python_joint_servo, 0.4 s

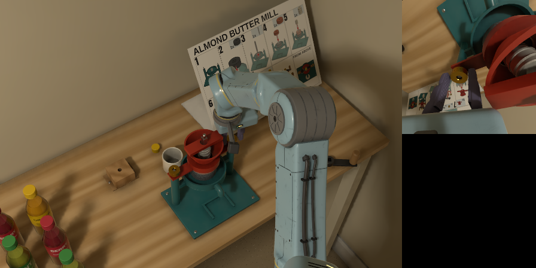R joints 35 31 21 103 -29 56 -9, 527 -169 967, 0 0 -100, 23 97 0, 35. Torso joints 508. Base. Camera -136 358 2062, 51 -35 -79, -55 -83 1
arm.servo_j([0.604, 0.541, 0.358, 1.806, -0.511, 0.983, -0.153])
arm.gripper.move(0.035)
torso.move(0.508)
base.move(0.000, 0.000, 0.000)

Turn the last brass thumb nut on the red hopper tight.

arm.servo_j([0.762, 0.554, 0.558, 1.849, -0.653, 0.988, -0.843])
